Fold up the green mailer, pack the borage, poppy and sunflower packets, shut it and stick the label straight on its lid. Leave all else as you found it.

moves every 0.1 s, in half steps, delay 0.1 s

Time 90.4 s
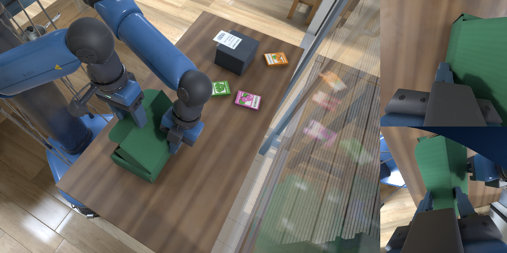C561 R465630326513599493587486453051e381594327 L489656317479596482413490547000e449581385

hold
hold
hold
hold
R498516501502500506500
R496530502
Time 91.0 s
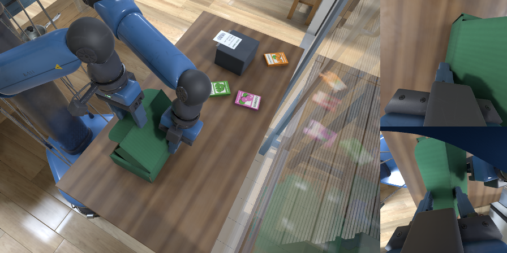C561 R465630326513599493587486453051e381594327 L489656317479596482412490547000e448582385

R496536502493500490500
R494534502484500472497
R496528502481500467500
R499524498485500470493
R503522497484500468500
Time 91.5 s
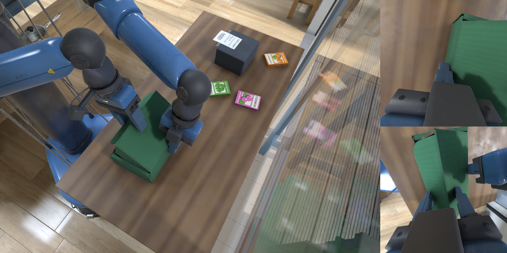C561 R464637326523596487585473454051e371596327 L489656317479596482412490547000e448582385

R504518498481500465490
R502512499481500467500
R502508499486500473497
R502508499490498481500
R500508500493498488500
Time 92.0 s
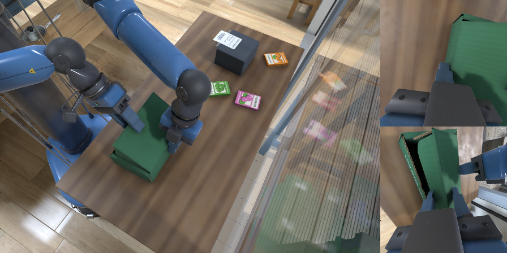C561 R465641326552581472571441462039e357595324 L489656317479596482412490547000e448582385

R498512501496500491500
R496514502498500494497
R494514502501500502509
R494514502503500507500
hold
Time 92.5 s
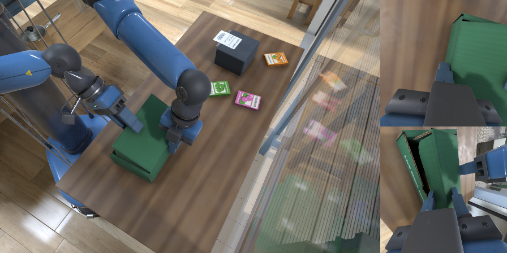C561 R464644327557576469567435464037e353595323 L489656317479596482412490547000e448582385

hold
hold
hold
hold
R494504502510502519507
R487508506520502537500 L505494502499500498510
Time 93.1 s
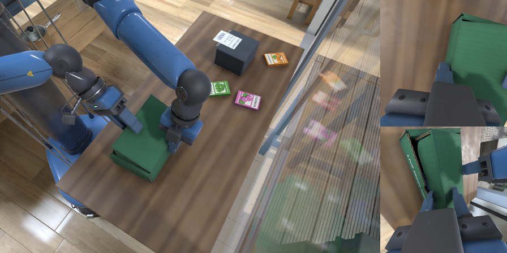C561 R463645327556577470568437464039e354595323 L489656317479596482412490547000e448582385

R488508507521500539500 L526470519501500493507
R490512507518500536500 L547446543503498486512
R492516506517500534500 L547444575502496480500
R493516505519500533500 L538452603504496474516
R493518505518500532500 L535458618503496471500
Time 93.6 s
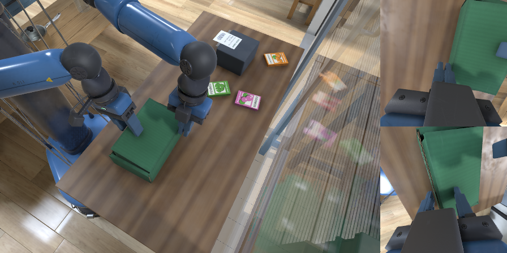C561 R461648328524596487585473454046e366596326 L498645329492598483411500546012e446586392

R494518502514500529500 L537462617500498470506
R498514501512500523500 L539472616497500468500
R500510500509500516500 L545480616491500465504
R500508500 L550486616486500462500
R500500496501500502494 L550488616483502461505
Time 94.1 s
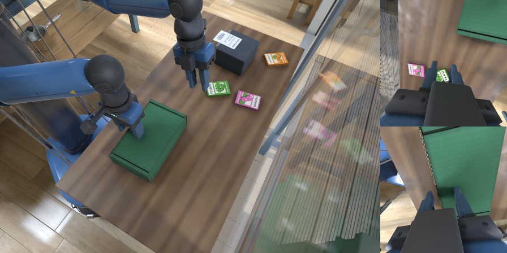C561 R460651329503600498588496452046e378595327 L509637361522595478415530543029e430594412

R501468478 L549490614483504461500
R506438452500500500481 L549488614483502461505
R509448420501500502500 L549486614483502460500
R512474395501500502482 L549486614483502460505
R511488384501500502500 L549488614483502461500
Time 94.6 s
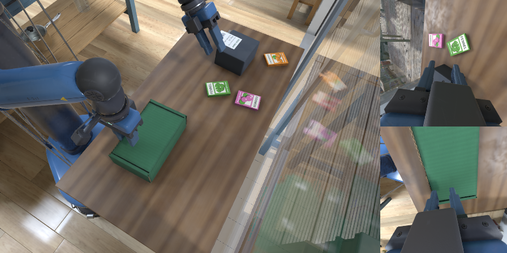C561 R461642318503600499588497453027e380594325 L521633390550579463431561538039e413596421

R511488382499500503486 L550490611483502461504
R511488384499500503500 L551504598485502465500
R511488393499500503500 L551518578487500471500
R507494434 L531516543493500483500
R503498477500500500500 L510506513
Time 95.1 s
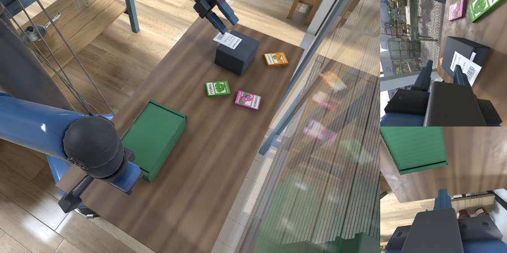C561 R464638285500600500588500452000e390592316 L535634418571551452458586528048e417596421

hold
hold
L498498501
hold
hold
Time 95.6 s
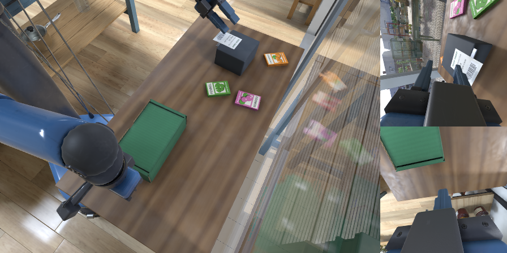C561 R464638284500600500588500453000e391591315 L535634419572550451458587528048e418596422

R501500502
hold
hold
hold
B496500500
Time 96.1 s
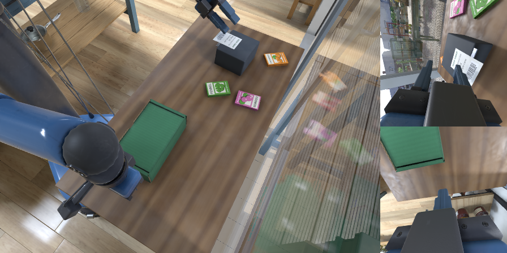C561 R464638285500600500588500453000e391591315 L536634419572550452458587528048e418596422

B483500500
B468500500
B460500500
B463500500
B475500500
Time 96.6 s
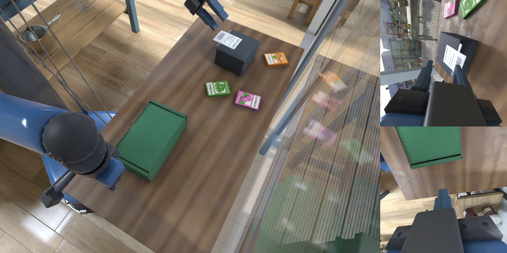C561 R455639289500600500588500453000e381591320 L527635424571551452458586528048e408596427

hold
hold
hold
hold
hold
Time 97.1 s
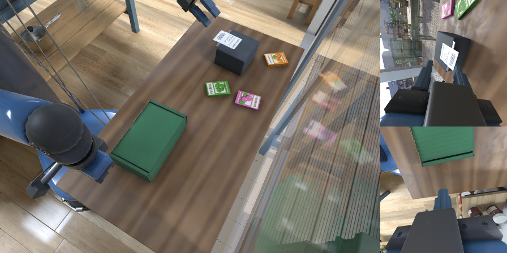C561 R449639293500600500588500452000e375591324 L521634427572550452458586528048e403596430

hold
hold
hold
L507504495500500500500
hold
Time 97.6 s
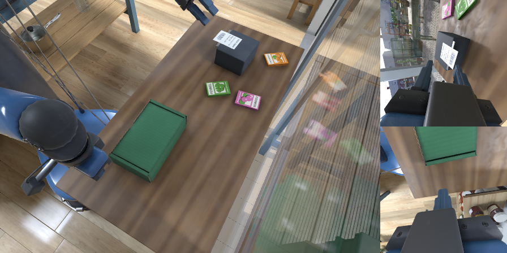C561 R447638294501600500588499453000e375591324 L519633428572550451459587527048e403596430

L507510497 B500500500
L510522498
L515532496500500500500
L518536492
L523534488501500502500
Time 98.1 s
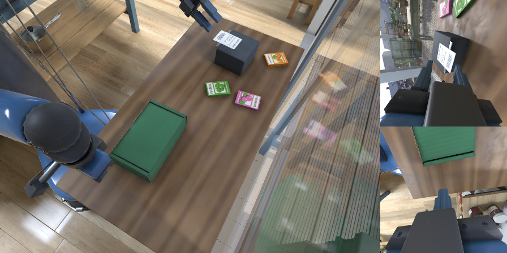C561 R448638293500600500588500453000e375591323 L523640426572550451458587528048e406596431

L526528485
L526520485
L522518486
L517512488
hold
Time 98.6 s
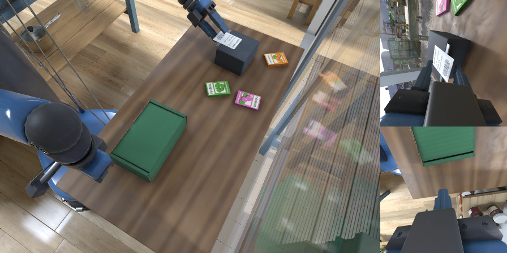C561 R448638293500600500588500453000e375591324 L530646422571551451458586528048e412595432

hold
L500500500500500500460
L500500500500500500460
L502500499500500500460
L500500500
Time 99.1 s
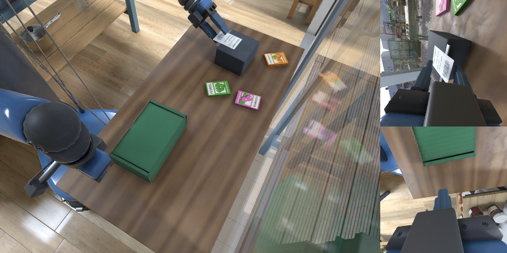C561 R448638293500600500588500453000e375591324 L530647422571551451458586528048e414595433

hold
L498498501500500500463
hold
hold
hold
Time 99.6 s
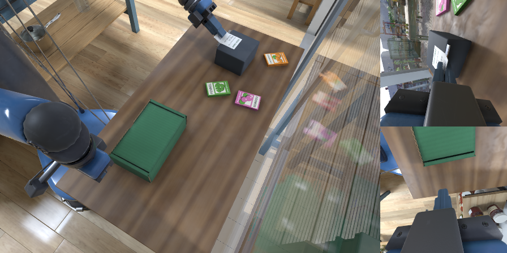C561 R448638293500600500588500453000e375591324 L530647422571551451458586528006e414595432

hold
hold
hold
L494476502
L490450502
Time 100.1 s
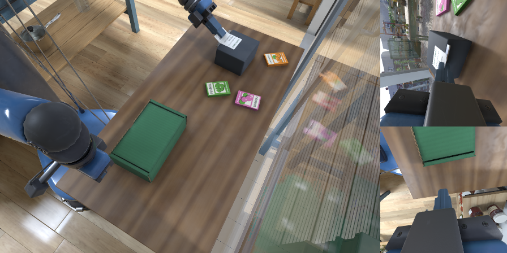C561 R448638293500600500588500453000e375591324 L530646422571551451458586528000e414595432

L482440494
L473448477
L460470441503498501500
L445490408503496503500
L437498394502494504500
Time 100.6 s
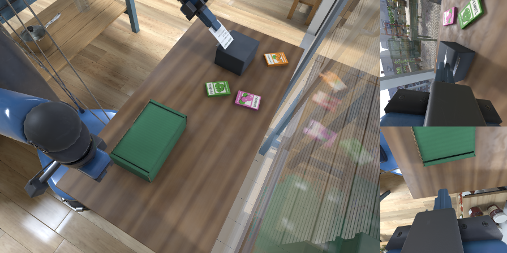C561 R448638293500600500588500453000e375591324 L522634413571552453456585529000e404596430

L435500395502494504500
L438500396502496504500
L438500396502496504500
L438500396502496504500
L438500396500496504500
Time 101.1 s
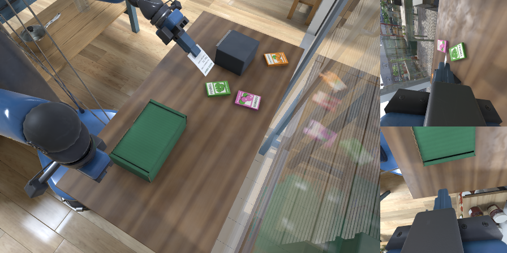C561 R448638293500600500588500453000e375591324 L505634384572556458452583528000e388595433

L438500396500496504500
L437500394502496504500
L437502394
R508502503 L438508396497498499500
R548508521 L436510397496498495500
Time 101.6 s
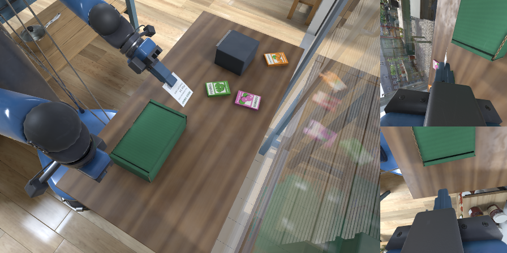C561 R448638293500600500588500452000e375591324 L487634355572558461449582527000e392595438

R593514541 L435510395495500493500
R615518551501498502500 L436512397494502492500
R610518549 L442512405495500493500
R569510529 L464508441497500497500
R522502510 L487502480
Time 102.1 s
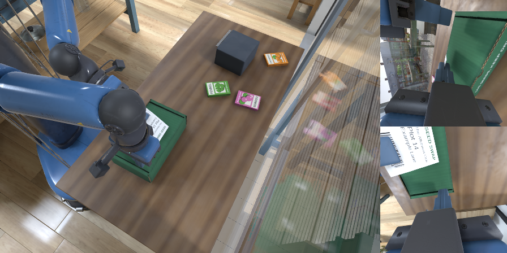C561 R473643304499600500588501453000e394583323 L471637328576551460455586523000e400596428

hold
hold
hold
hold
R503502497 L505502502
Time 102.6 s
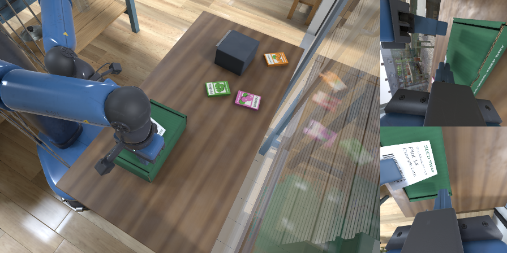C561 R473643304500600500588500453000e396581323 L469637327576551459455586523000e401596426

L505502502
hold
hold
hold
L496512500
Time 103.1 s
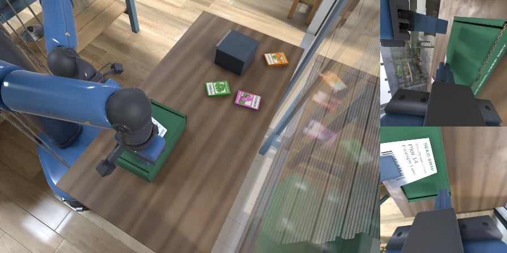C561 R474643304500600500588500453000e397581323 L470638328576551459455586523000e401596427

L493524499
L496524500
R501500506 L496520502
R508504538 L494520502
R515508570 L493520503
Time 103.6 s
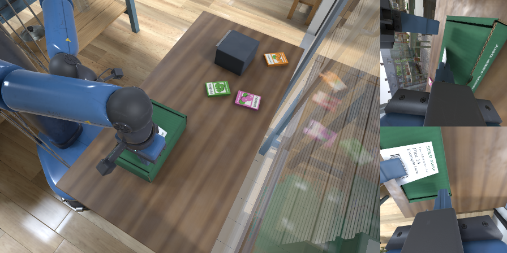C561 R474643304500600500588501453000e396581323 L469643328576551459455586523000e401596426

R520510583 L493518505
R520514576 L493516505
R512522549 L497512503
R504526520
R501522502 L499500498
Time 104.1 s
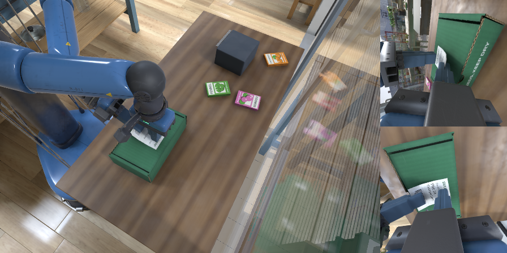C561 R478648323499600500588501453000e399580330 L468647329576551459455586523000e401596426

R499514498
R499508498
R498508501
hold
hold
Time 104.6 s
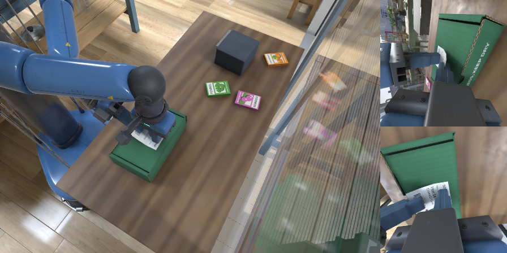C561 R478650323500600500588500453000e400580330 L468647328576551459455586523000e401596426

L498496501500500500513
L498492501
hold
hold
L498498501
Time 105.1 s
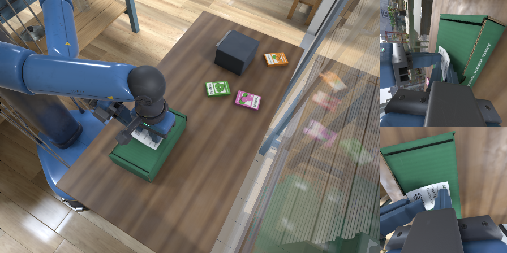C561 R478650323500600500588500453000e400580330 L468646328576551459455586523013e401596426

hold
hold
hold
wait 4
L499498498
hold
